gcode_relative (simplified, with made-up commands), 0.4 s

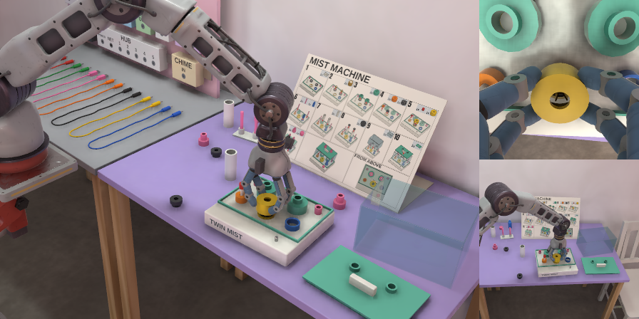R 603 -582 838, 0 1 -100, 13 -99 -1, 30, tips 20 -22 146, 18 24 146, -18 24 146, -18 -22 146. Base. Camera -266 -1258 1634, 64 56 -53, 67 -74 3

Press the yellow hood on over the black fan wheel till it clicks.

G91 G1 X-0.1 Y0.1 Z-10.0 A0.0 B0.0 C0.0 S14.8
